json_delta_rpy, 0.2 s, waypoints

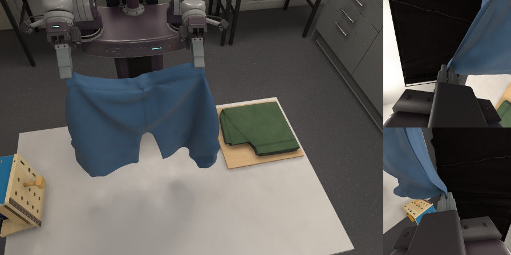R 493 -192 570, 80 0 -60, 60 1 80, 3. L 498 155 567, 92 -6 -38, -38 2 -92, 7. Base. Camera 1116 -8 1139, -58 15 -80, 18 98 5

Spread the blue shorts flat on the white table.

{"right": {"position": {"x": 22.2, "y": -4.7, "z": 0.0}, "rotation": {"roll": -0.1, "pitch": -4.2, "yaw": -1.0}, "grip": 0.05}, "left": {"position": {"x": 22.2, "y": 4.6, "z": -0.4}, "rotation": {"roll": 0.0, "pitch": -0.1, "yaw": 0.9}}, "base": {"forward": -0.2, "left": 0.0, "turn_left": 0.0}}
